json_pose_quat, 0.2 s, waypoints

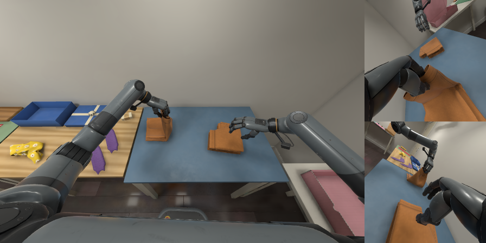R 484 -264 953, 14 34 -93, 36 86 37, 54, tips 16 12 123, 27 82 125, 6 82 124, -16 83 121. L 598 128 939, 1 -10 -99, -8 99 -10, 0, tips 15 -38 123, 24 -51 124, 6 -53 124, -13 -48 121. Base. Head 2 50. Camera 127 3 1460, 64 2 -77, 3 -100 0
{"right": {"position": [0.484, -0.264, 0.953], "rotation": [0.037, 0.194, 0.963, 0.185], "gripper": 0.054, "thumb": [0.016, 0.012, 0.123], "index": [0.027, 0.082, 0.125], "middle": [0.006, 0.082, 0.124], "ring": [-0.016, 0.083, 0.121]}, "left": {"position": [0.598, 0.128, 0.939], "rotation": [0.002, -0.038, 0.998, -0.050], "gripper": 0.000, "thumb": [0.015, -0.038, 0.123], "index": [0.024, -0.051, 0.124], "middle": [0.006, -0.053, 0.124], "ring": [-0.013, -0.048, 0.121]}, "base": [0.000, 0.000, 0.000], "head": [0.034, 0.872]}

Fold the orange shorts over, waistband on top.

{"right": {"thumb": [0.016, 0.011, 0.123]}, "left": {"position": [0.598, 0.151, 0.937], "rotation": [0.003, -0.038, 0.997, -0.072], "thumb": [0.021, -0.071, 0.106], "index": [0.023, -0.033, 0.115], "middle": [0.006, -0.043, 0.119]}}
